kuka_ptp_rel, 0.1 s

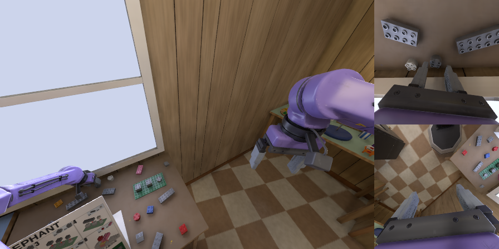R joints 152 54 61 118 -10 -118 97, 373 -201 489, 0 0 -100, 0 100 0, 94. L joints 105 81 30 79 -74 -34 26, 437 620 50, 29 11 -95, -35 94 0, 43. Torso joints 825. Base. Camera 135 11 794, 78 10 -61, 13 -99 0

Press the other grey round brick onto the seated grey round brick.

L: PTP_REL {A1 -0.33, A2 -0.35, A3 -0.16, A4 0.02, A5 -0.13, A6 0.53, A7 0.26}
